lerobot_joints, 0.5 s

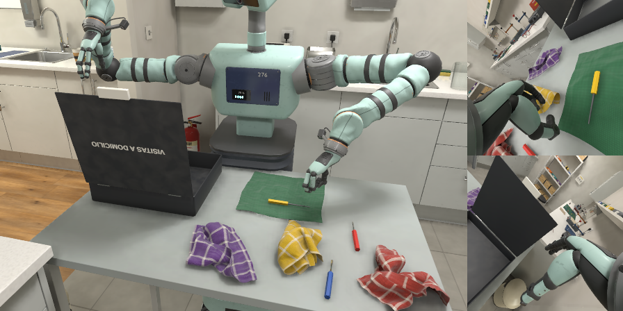R joints 15 84 46 115 -142 138 153, 348 -438 367, 0 0 -100, 100 0 0, 81, tips 13 -10 103, 18 89 104, 3 90 105. L joints 87 88 -99 129 70 -36 49, 428 232 89, -1 0 -100, -80 60 0, 16, tips 14 -19 91, 14 -59 92, 6 -37 62. Torso joints 249. Base. Camera 1305 180 598, -88 -18 -43, -20 98 1
{"right_j1.pos": 15.0, "right_j2.pos": 84.5, "right_j3.pos": 45.8, "right_j4.pos": 115.2, "right_j5.pos": -142.2, "right_j6.pos": 137.7, "right_j7.pos": 152.7, "right_grip.pos": 100, "right_thumb_x.pos": 12.6, "right_thumb_y.pos": -10.3, "right_thumb_z.pos": 103.3, "right_index_x.pos": 17.8, "right_index_y.pos": 89.0, "right_index_z.pos": 104.3, "right_middle_x.pos": 3.4, "right_middle_y.pos": 89.6, "right_middle_z.pos": 105.3, "left_j1.pos": 87.0, "left_j2.pos": 88.4, "left_j3.pos": -98.6, "left_j4.pos": 128.8, "left_j5.pos": 69.7, "left_j6.pos": -36.1, "left_j7.pos": 48.7, "left_grip.pos": 20, "left_thumb_x.pos": 14.3, "left_thumb_y.pos": -19.4, "left_thumb_z.pos": 90.5, "left_index_x.pos": 14.1, "left_index_y.pos": -59.0, "left_index_z.pos": 91.6, "left_middle_x.pos": 5.6, "left_middle_y.pos": -36.8, "left_middle_z.pos": 62.5, "t1.pos": 249.5, "forward.pos": 0.0, "left.pos": 0.0, "turn_left.pos": 0.0}

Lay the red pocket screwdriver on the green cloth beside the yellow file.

{"right_j1.pos": 15.0, "right_j2.pos": 84.6, "right_j3.pos": 45.7, "right_j4.pos": 115.2, "right_j5.pos": -142.1, "right_j6.pos": 137.7, "right_j7.pos": 152.7, "right_grip.pos": 100, "right_thumb_x.pos": 12.6, "right_thumb_y.pos": -10.3, "right_thumb_z.pos": 103.3, "right_index_x.pos": 17.8, "right_index_y.pos": 89.0, "right_index_z.pos": 104.3, "right_middle_x.pos": 3.4, "right_middle_y.pos": 89.6, "right_middle_z.pos": 105.3, "left_j1.pos": 89.6, "left_j2.pos": 89.3, "left_j3.pos": -102.0, "left_j4.pos": 114.3, "left_j5.pos": 119.8, "left_j6.pos": -32.1, "left_j7.pos": -19.5, "left_grip.pos": 20, "left_thumb_x.pos": 14.4, "left_thumb_y.pos": -19.5, "left_thumb_z.pos": 90.5, "left_index_x.pos": 14.3, "left_index_y.pos": -58.7, "left_index_z.pos": 91.4, "left_middle_x.pos": 5.7, "left_middle_y.pos": -36.8, "left_middle_z.pos": 61.7, "t1.pos": 249.1, "forward.pos": 0.0, "left.pos": 0.0, "turn_left.pos": 0.0}
